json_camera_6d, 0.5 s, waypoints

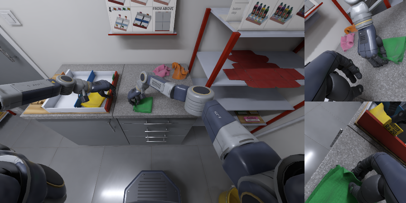R -109 15 771, 14 61 78, -99 6 13, 1, tips 17 42 121, 23 58 125, 6 58 124, -10 41 57, -21 41 52. L -246 -37 677, 19 47 86, -74 64 -19, 9, tips 15 -35 124, 24 -59 125, 6 -59 126, -10 -40 66, -22 -39 59. Base. Head 0 52. Camera 634, 0 -61 -79
{"right": {"position": [-0.109, 0.015, 0.771], "rotation": [-0.030, 0.787, -0.616, -0.990, 0.061, 0.126], "gripper": 0.001, "thumb": [0.017, 0.042, 0.121], "index": [0.023, 0.058, 0.125], "middle": [0.006, 0.058, 0.124], "ring": [-0.010, 0.041, 0.057], "little": [-0.021, 0.041, 0.052]}, "left": {"position": [-0.246, -0.037, 0.677], "rotation": [0.643, 0.605, -0.469, -0.743, 0.642, -0.190], "gripper": 0.009, "thumb": [0.015, -0.035, 0.124], "index": [0.024, -0.059, 0.125], "middle": [0.006, -0.059, 0.126], "ring": [-0.010, -0.040, 0.066], "little": [-0.022, -0.039, 0.059]}, "base": [0.000, 0.000, 0.000], "head": [0.000, 0.908]}

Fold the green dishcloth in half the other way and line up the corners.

{"right": {"position": [-0.106, 0.015, 0.769], "rotation": [-0.029, 0.792, -0.610, -0.989, 0.067, 0.135], "gripper": 0.000, "thumb": [0.019, 0.062, 0.113], "index": [0.021, 0.044, 0.120], "middle": [0.005, 0.046, 0.118], "ring": [-0.010, 0.043, 0.056], "little": [-0.021, 0.041, 0.052]}, "left": {"position": [-0.246, -0.037, 0.677], "rotation": [0.643, 0.605, -0.470, -0.743, 0.642, -0.190], "gripper": 0.010, "thumb": [0.015, -0.035, 0.125], "index": [0.024, -0.059, 0.126], "middle": [0.006, -0.059, 0.126], "ring": [-0.010, -0.040, 0.065], "little": [-0.021, -0.039, 0.059]}, "base": [0.000, 0.000, 0.000], "head": [-0.001, 0.907]}
